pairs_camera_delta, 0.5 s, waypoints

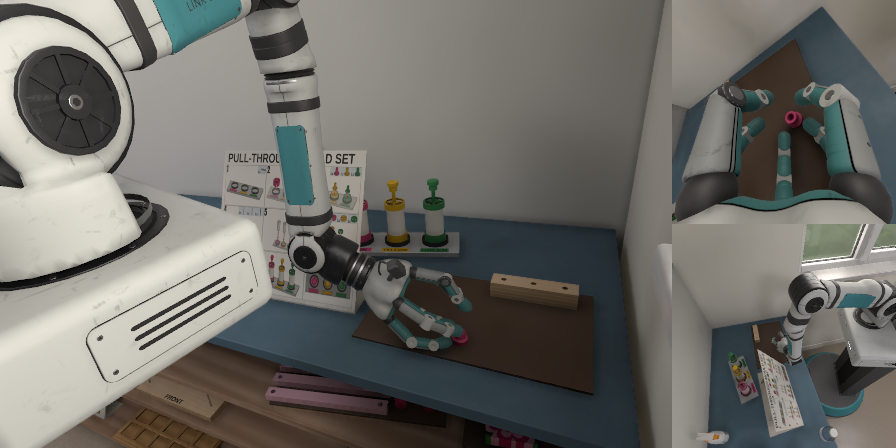R 185 152 679, 88 45 -14, -31 78 55, 51, tips 0 -33 147, 32 -10 147, 20 27 147, -20 28 147, -32 -11 147. Base. Camera 495, -13 -90 -42

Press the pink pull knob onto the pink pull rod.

position x=+15 y=+4 z=-8 grip=-1 thumb thumb_x=+0 thumb_y=+0 thumb_z=+0 index index_x=+0 index_y=+0 index_z=+0 middle middle_x=+0 middle_y=-1 middle_z=+0 ring ring_x=+0 ring_y=+0 ring_z=+0 little little_x=+0 little_y=+0 little_z=+0
